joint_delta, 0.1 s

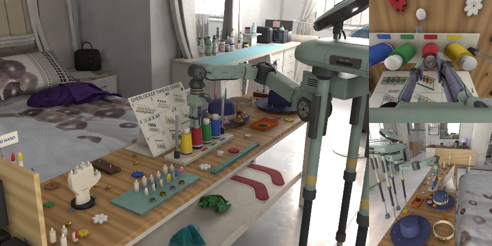R joints 15 103 -85 95 -76 94 -117, 662 292 144, 0 0 -100, -31 95 0, 27. Torso joints 615. Base. Camera -827 1458 786, 76 -56 -32, -59 -81 0

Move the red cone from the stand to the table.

R496530531475530532491496 B500500500
